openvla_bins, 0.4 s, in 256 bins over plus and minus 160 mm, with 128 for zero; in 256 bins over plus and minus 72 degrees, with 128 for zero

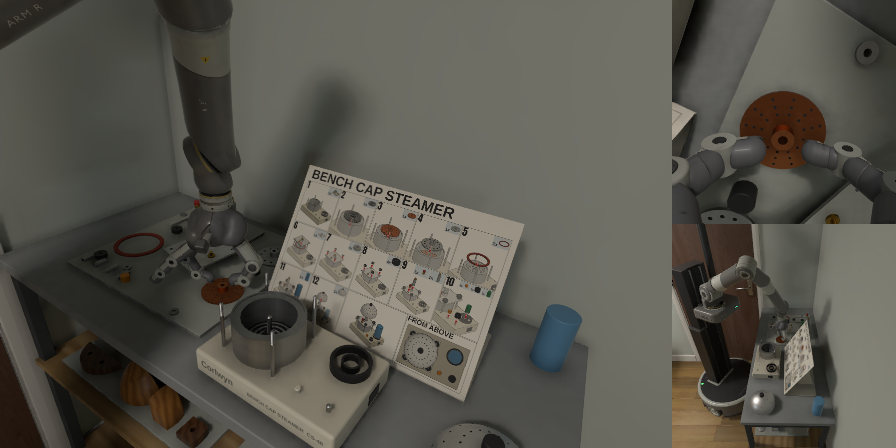R -237 119 850, -7 89 45, -99 -11 6, 30, tips 0 -28 158, 30 125 157, 0 25 160, -30 125 157. Base. Camera 1342, 7 -89 -45

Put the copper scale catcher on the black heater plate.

127 139 134 128 128 128 50 128 128 128 128 128 128 128 128 128 128 128 128 128 128 128
